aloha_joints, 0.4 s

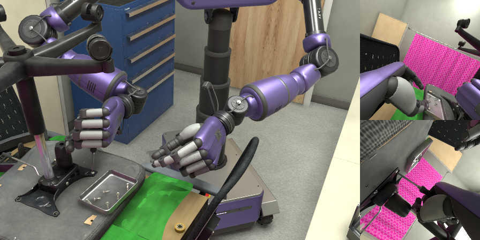R joints 3 62 -47 119 -52 -98 17, 545 -750 910, 11 -99 10, 99 11 2, 0, tips 61 113 179, 36 73 111, 9 70 111, -18 66 103, -39 65 96. L joints 46 -4 -82 71 -24 -17 135, 657 -450 837, -8 -91 -41, -97 17 -19, 24, tips 26 -47 218, 36 -117 220, 4 -76 130, -17 -70 115, -37 -68 104. Torso joints 507. Camera 1647 -705 1605, -81 26 -52, 29 96 2
[0.795, -0.063, -1.430, 1.238, -0.425, -0.294, 2.357, 0.14, 0.026, -0.047, 0.218, 0.036, -0.117, 0.220, 0.004, -0.076, 0.130, -0.017, -0.070, 0.115, -0.037, -0.068, 0.104, 0.052, 1.084, -0.823, 2.076, -0.914, -1.717, 0.291, 0.00, 0.061, 0.113, 0.179, 0.036, 0.073, 0.111, 0.009, 0.070, 0.111, -0.018, 0.066, 0.103, -0.039, 0.065, 0.096, 0.507]

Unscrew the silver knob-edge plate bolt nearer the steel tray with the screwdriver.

[0.795, -0.063, -1.430, 1.238, -0.425, -0.294, 2.357, 0.14, 0.026, -0.047, 0.218, 0.034, -0.117, 0.220, 0.003, -0.077, 0.130, -0.017, -0.070, 0.115, -0.037, -0.068, 0.104, 0.068, 1.038, -0.811, 2.058, -0.915, -1.778, 0.247, 0.00, 0.061, 0.115, 0.178, 0.035, 0.073, 0.111, 0.009, 0.071, 0.111, -0.018, 0.066, 0.102, -0.038, 0.066, 0.095, 0.507]
